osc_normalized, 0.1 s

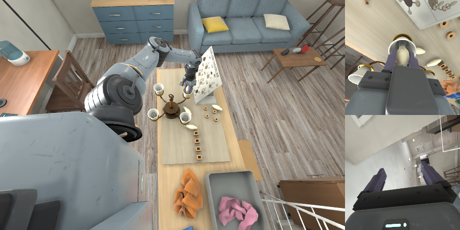R 579 -395 1560, 98 -5 18, 18 24 -95, 94. L 342 682 989, 0 -1 -100, 50 -86 0, 34. Base. Head 85 63. Camera 165 62 1802, 4 44 -89, 100 -9 0

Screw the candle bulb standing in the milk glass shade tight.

[0.000, 0.000, 0.000, 0.000, 0.000, 0.000, -1.00, -0.001, -0.005, -0.001, -0.003, 0.003, -0.343, 0.36, 0.000, 0.000, 0.000, 0.000, 0.000]
